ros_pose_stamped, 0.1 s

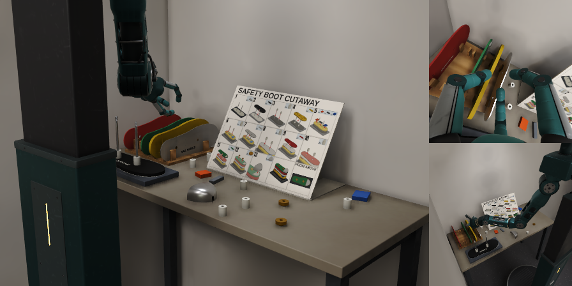R 551 337 255, 79 -4 -62, -6 -100 -1, 39, tips 0 -28 153, 24 14 153, -24 14 153. Base. Camera -824 -1047 662, 73 63 -27, 65 -76 0
pose: {position: {x: 0.5514, y: 0.3369, z: 0.2549}, orientation: {x: 0.898, y: -0.030, z: 0.438, w: 0.008}}
gripper: {position: 0.0386}
thumb: {thumb_x: 0.0000, thumb_y: -0.0277, thumb_z: 0.1526}
index: {index_x: 0.0241, index_y: 0.0139, index_z: 0.1525}
middle: {middle_x: -0.0235, middle_y: 0.0136, middle_z: 0.1528}
base: {forward: 0.0000, left: 0.0000, turn_left: 0.000}

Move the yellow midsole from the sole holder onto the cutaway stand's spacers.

pose: {position: {x: 0.5515, y: 0.3370, z: 0.2523}, orientation: {x: 0.898, y: -0.029, z: 0.439, w: 0.008}}
gripper: {position: 0.0388}
thumb: {thumb_x: 0.0000, thumb_y: -0.0281, thumb_z: 0.1529}
index: {index_x: 0.0237, index_y: 0.0135, index_z: 0.1525}
middle: {middle_x: -0.0239, middle_y: 0.0138, middle_z: 0.1524}
